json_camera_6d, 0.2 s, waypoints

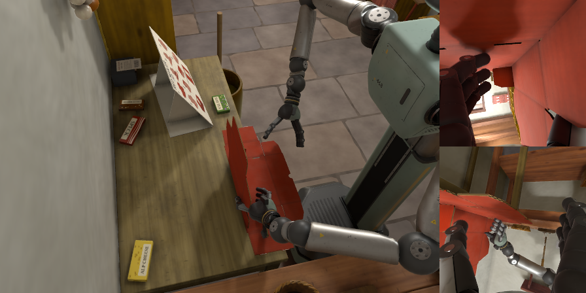R 261 -28 1395, -22 98 0, 97 22 12, 126, tips 0 -76 145, 23 74 146, 0 74 146, -23 74 146. L 105 184 1219, -35 -28 89, -94 11 -33, 63, tips 0 41 145, 23 -39 147, 0 -40 146, -23 -40 146. Base. Camera 1961, 1 -61 -79
{"right": {"position": [0.261, -0.028, 1.395], "rotation": [-0.121, -0.029, 0.992, 0.968, 0.216, 0.124], "gripper": 0.126, "thumb": [0.000, -0.076, 0.145], "index": [0.023, 0.074, 0.146], "middle": [0.000, 0.074, 0.146], "ring": [-0.023, 0.074, 0.146]}, "left": {"position": [0.105, 0.184, 1.219], "rotation": [0.004, 0.954, 0.299, -0.937, 0.108, -0.332], "gripper": 0.063, "thumb": [0.000, 0.041, 0.145], "index": [0.023, -0.039, 0.147], "middle": [0.000, -0.040, 0.146], "ring": [-0.023, -0.040, 0.146]}, "base": [0.000, 0.000, 0.000]}

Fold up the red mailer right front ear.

{"right": {"position": [0.291, -0.042, 1.429], "rotation": [-0.116, 0.034, 0.993, 0.953, 0.284, 0.102], "gripper": 0.126, "thumb": [0.000, -0.076, 0.144], "index": [0.023, 0.074, 0.147], "middle": [0.000, 0.074, 0.146], "ring": [-0.023, 0.074, 0.146]}, "left": {"position": [0.109, 0.193, 1.233], "rotation": [0.005, 0.957, 0.289, -0.938, 0.105, -0.331], "gripper": 0.062, "thumb": [0.000, 0.039, 0.145], "index": [0.023, -0.054, 0.148], "middle": [0.000, -0.040, 0.146], "ring": [-0.023, -0.040, 0.146]}, "base": [0.000, 0.000, 0.000]}
